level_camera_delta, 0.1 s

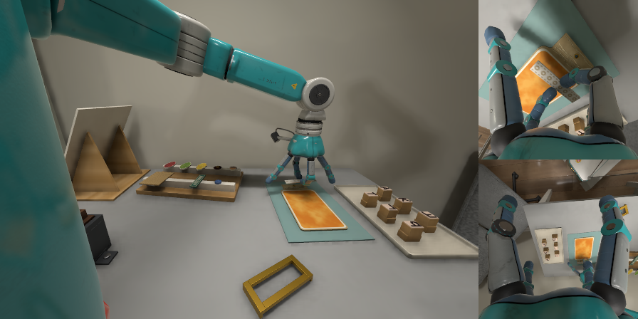R 279 -13 104, 0 100 0, -65 0 76, 126, tips 0 -73 123, 72 0 123, 0 72 123, -72 0 123. L 161 206 418, -2 100 0, -5 0 100, 11, tips 0 12 110, 85 0 117, 0 -12 110, -84 0 118. Head 49 19. Camera 1045, 0 33 95, 100 0 0

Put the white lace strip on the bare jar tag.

R500500500500500500500 L500504500500500499489t500498498i504500497m500504498r500500500
